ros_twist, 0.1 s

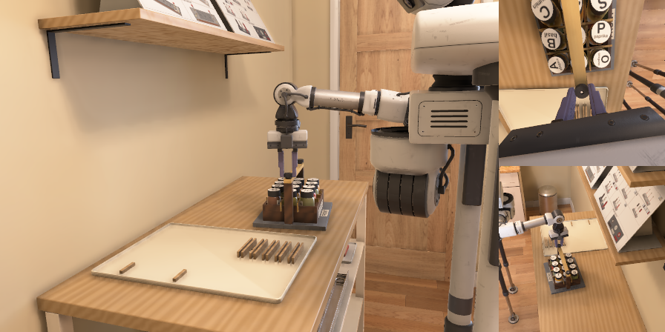R 557 -333 169, 0 0 -100, -98 -19 0, 24. Base. Camera 249 817 422, 34 -92 -19, -94 -34 -4

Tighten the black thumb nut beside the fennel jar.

twist: {linear: {x: 0.000, y: 0.000, z: 0.000}, angular: {x: 0.00, y: 0.00, z: -2.07}}
gripper: {position: 0.000}
cmd_vel: {linear: {x: 0.000, y: 0.000}, angular: {z: 0.00}}
